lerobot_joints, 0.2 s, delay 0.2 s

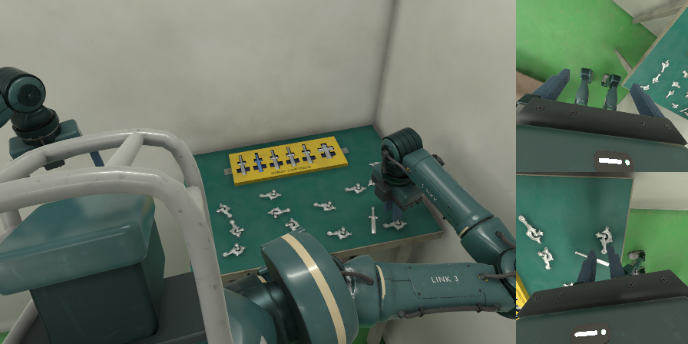R joints 105 118 -97 116 -100 98 88, 223 -564 52, 0 -10 -99, -100 2 -1, 22. L joints 125 18 -101 80 123 -97 61, 457 57 261, 0 0 -100, 0 -100 0, 110. Torso joints 257. Base. Camera -193 -57 773, 67 -28 -69, -45 -89 -7
{"right_j1.pos": 105.2, "right_j2.pos": 118.2, "right_j3.pos": -97.4, "right_j4.pos": 115.8, "right_j5.pos": -99.7, "right_j6.pos": 98.0, "right_j7.pos": 88.3, "right_grip.pos": 20, "left_j1.pos": 125.4, "left_j2.pos": 18.3, "left_j3.pos": -100.8, "left_j4.pos": 80.3, "left_j5.pos": 122.8, "left_j6.pos": -96.8, "left_j7.pos": 60.8, "left_grip.pos": 100, "t1.pos": 257.4, "forward.pos": 0.0, "left.pos": 0.0, "turn_left.pos": 0.0}

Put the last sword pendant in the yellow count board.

{"right_j1.pos": 103.4, "right_j2.pos": 122.7, "right_j3.pos": -98.0, "right_j4.pos": 125.8, "right_j5.pos": -104.4, "right_j6.pos": 89.4, "right_j7.pos": 56.4, "right_grip.pos": 20, "left_j1.pos": 125.3, "left_j2.pos": 18.4, "left_j3.pos": -100.9, "left_j4.pos": 80.4, "left_j5.pos": 122.8, "left_j6.pos": -96.7, "left_j7.pos": 60.9, "left_grip.pos": 100, "t1.pos": 258.6, "forward.pos": 0.0, "left.pos": 0.1, "turn_left.pos": 0.0}
